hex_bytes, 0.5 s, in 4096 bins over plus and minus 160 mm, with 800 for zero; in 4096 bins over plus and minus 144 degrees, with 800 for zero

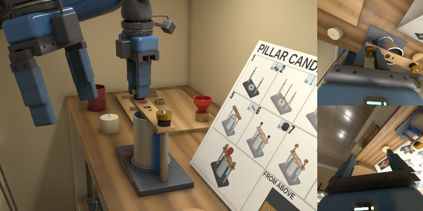R -125 172 523, 24 97 -6, 37 -3 93, 94. L -44 253 855, 0 100 0, 51 0 -86, 29. Base. Camera 1254, 0 32 95, 100 0 0

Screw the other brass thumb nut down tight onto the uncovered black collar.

8008008008008008000008037FD802800800807922800800800
